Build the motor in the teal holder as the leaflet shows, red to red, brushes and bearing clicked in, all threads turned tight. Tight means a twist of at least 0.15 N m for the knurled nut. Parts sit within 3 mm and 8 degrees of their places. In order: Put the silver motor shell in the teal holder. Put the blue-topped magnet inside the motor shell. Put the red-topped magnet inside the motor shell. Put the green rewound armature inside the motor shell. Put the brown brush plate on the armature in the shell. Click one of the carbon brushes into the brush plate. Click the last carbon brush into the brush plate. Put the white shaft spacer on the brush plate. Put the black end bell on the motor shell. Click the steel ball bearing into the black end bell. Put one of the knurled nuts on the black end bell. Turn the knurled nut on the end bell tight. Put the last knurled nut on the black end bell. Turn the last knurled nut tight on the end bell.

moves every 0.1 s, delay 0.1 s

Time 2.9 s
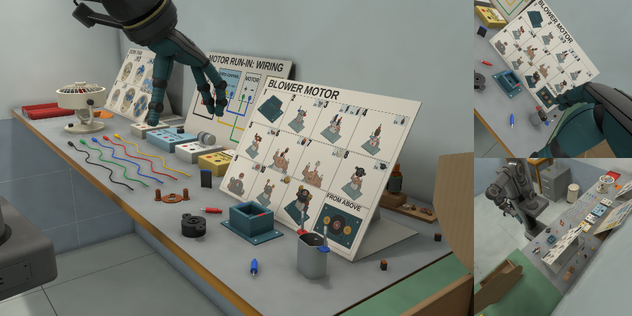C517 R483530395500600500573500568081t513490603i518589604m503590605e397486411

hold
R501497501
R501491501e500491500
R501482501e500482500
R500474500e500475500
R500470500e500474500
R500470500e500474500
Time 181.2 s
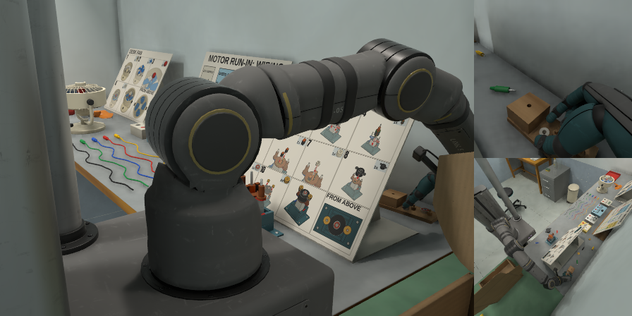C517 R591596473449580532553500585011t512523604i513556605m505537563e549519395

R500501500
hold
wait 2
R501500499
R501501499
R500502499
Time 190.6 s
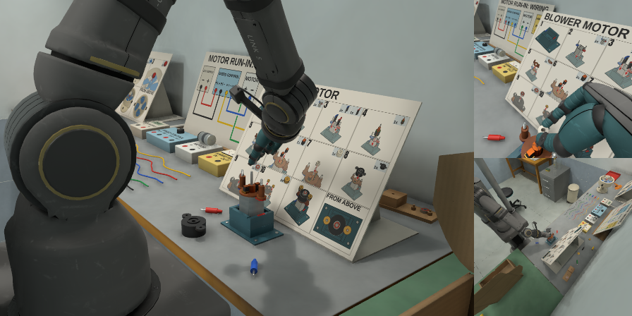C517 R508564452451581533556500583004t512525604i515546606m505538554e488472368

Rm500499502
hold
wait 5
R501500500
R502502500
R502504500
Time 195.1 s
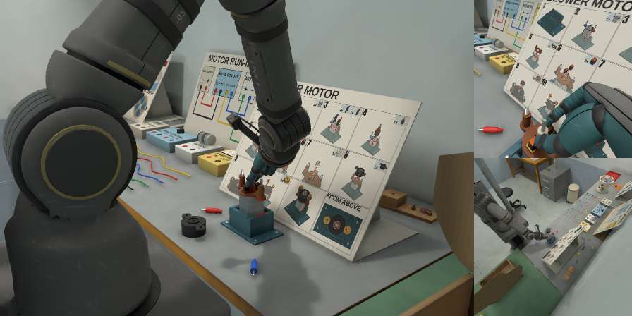C517 R508575454452581534557499582009t512522605i514549606m505538555e495477373

Rt500501500m500501503
Rt500503500m500501503
Rm500500502
Rm500500502
R501499500
Rm500500502
R501497500
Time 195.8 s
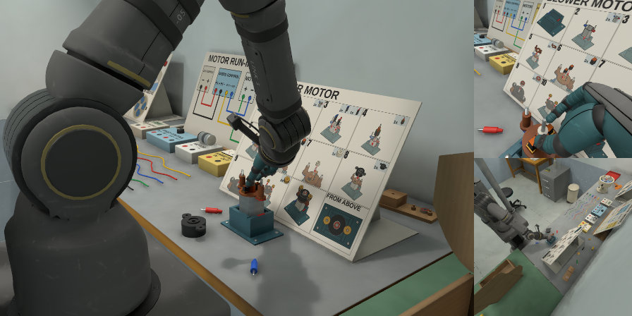C517 R508575454452581534557499582011t513523605i513556605m506537561e495477373

R500493500
R500488499m500499501
R500485499
R501482499
R501479500
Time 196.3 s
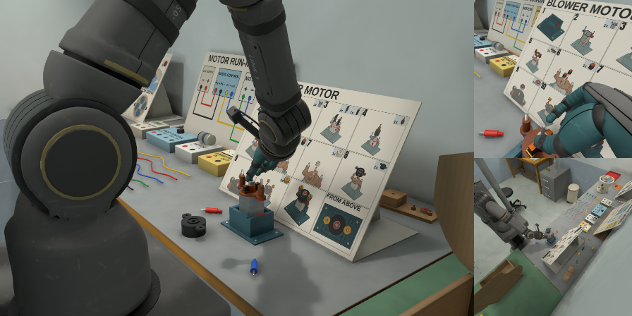C517 R508572454452581534557499582011t513523605i513556605m506536563e493475372

R501481500
R500487500
hold
hold
hold
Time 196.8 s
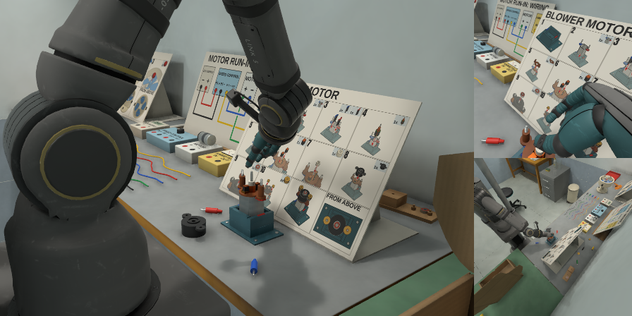C517 R508565454452581534557499582011t513523605i513556605m506536563e489472369

hold
Rt500497500i499504501m500500502
Rt500488502i500514502m499503516
Rt500476501i500525501m497520535
Rt500472498i504526498m498540538
Rt500479497i505518497m499549524
Rm501529508
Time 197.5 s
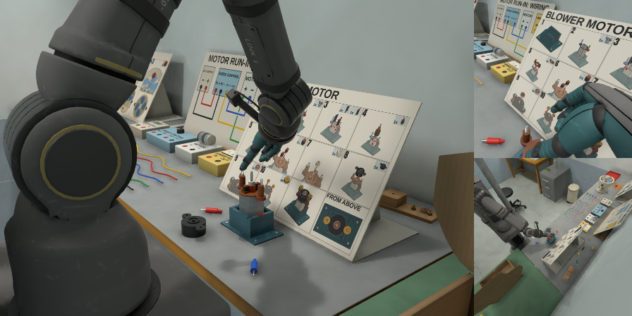C517 R508565454452581534557499582053t512501606i514580607m503554598e489472369

Rm501518500
hold
hold
Ri500501500
Re495499504
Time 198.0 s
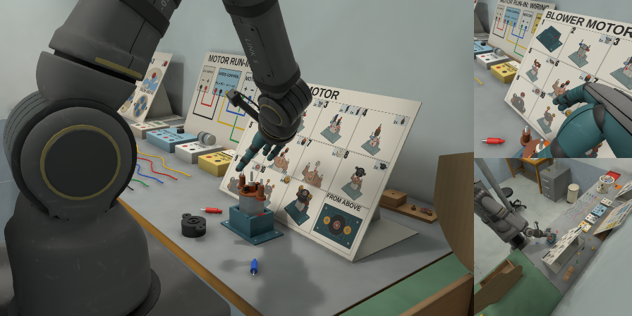C517 R508565454452581534557499582081t512490603i518589604m504589605e489472369

Re489499509
Re485498513
Re484499514
Re484499514
Re483500514
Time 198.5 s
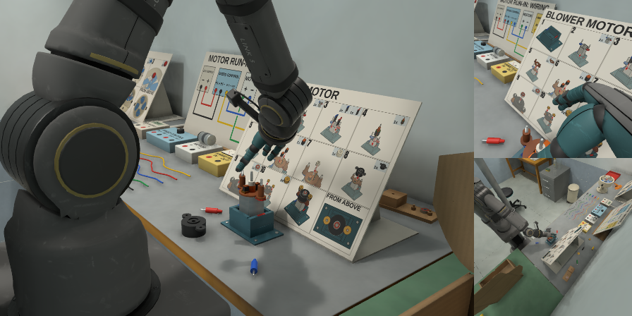C517 R508565454452581534557499582081t512490603i518588605m504590605e485472373

Re483501514
R497497499499500499500t500508501i500495501m500495500e482499510
R489492498498502497500t500509501i500495501m500490500e480493497
R481488498496504495500i500496500m500490500
R477489498493508491500t500504500i500500499m500495500
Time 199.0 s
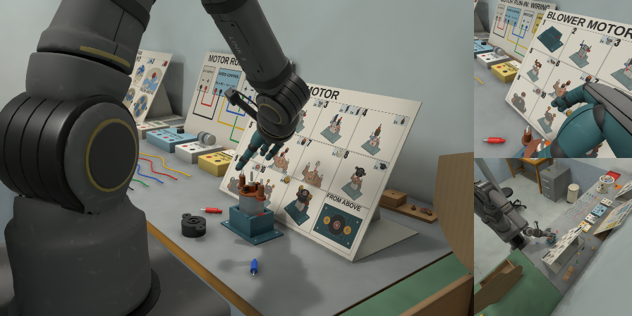C517 R507565454453582533557499582075t512496604i517582606m504585605e477471377

R475492498490510489500i500502499m500497500
R472495498489512487500i500503498
R470499497487512487500i500504498
R469504496486512487500e480496492
R470511496486512487500t500505501i500506499m500499500e482499503
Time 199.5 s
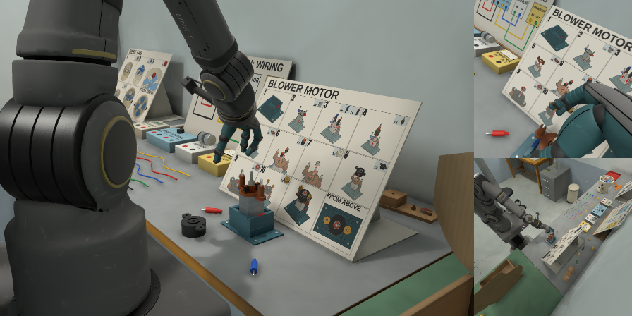C517 R496562453471592527569500573066t513500604i517579607m504578605e468466368

R470520497486512488500t500501500i501507498m499500500e483504515
R472529498487511488500t500499500i501502499
R474539498488510490500i500498499
R478543499489509492500t500499500i500496500
R483542499491508494500i500497500
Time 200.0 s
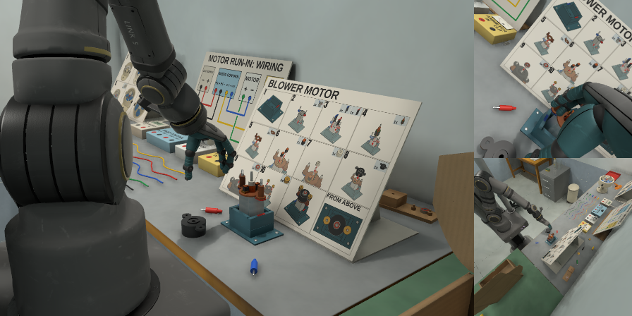C517 R484571451492599511580500560067t512501605i518582606m503578605e460468375

R488537499493506495500t500503500i500500501m501499500
R492529499495504496500t501500500i500500499m501500500
R495521499496503498500t500501500i500500499
Rt500505500i500497500m500498500
Rt500499500i500498500m499500500
